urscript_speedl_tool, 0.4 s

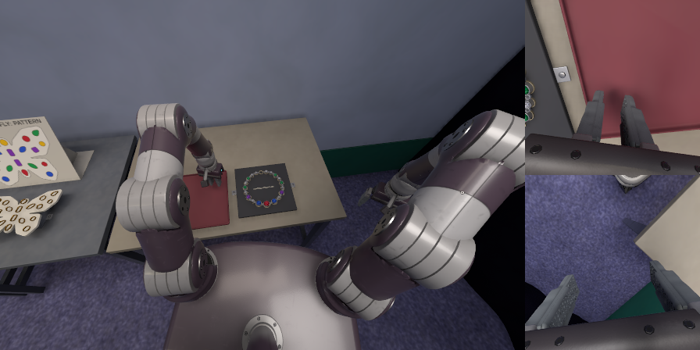R 416 652 284, -1 100 0, -87 0 49, 94. L -213 731 445, 1 100 -1, -98 1 17, 25. Base. Camera 790, 0 83 55, 100 0 0

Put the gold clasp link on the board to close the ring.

speedl(in_tool([0.000, 0.001, 0.000, 0.00, 0.00, 0.00]), a=5) # right
rq_move(0) # right
speedl(in_tool([0.139, 0.231, 0.002, 0.01, -0.01, -1.37]), a=5) # left
rq_move(187) # left
set_base([0.000, 0.000, 0.000])
